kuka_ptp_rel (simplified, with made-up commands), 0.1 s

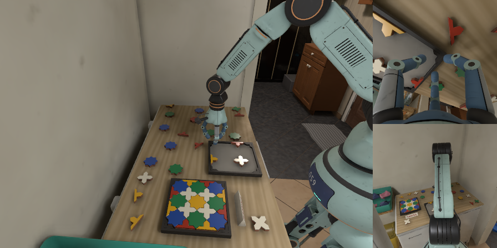R joints 23 38 103 3 35 60, 459 -199 62, 0 0 -100, 9 -100 0, 42, tips 0 -29 147, 25 14 147, -25 14 147. Torso joints 320. Base. Camera 513 549 591, 8 -85 -52, -100 -8 -1

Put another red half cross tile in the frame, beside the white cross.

PTP_REL {A1 -0.44, A2 1.09, A3 -2.27, A4 -0.14, A5 1.28, A6 -6.26}
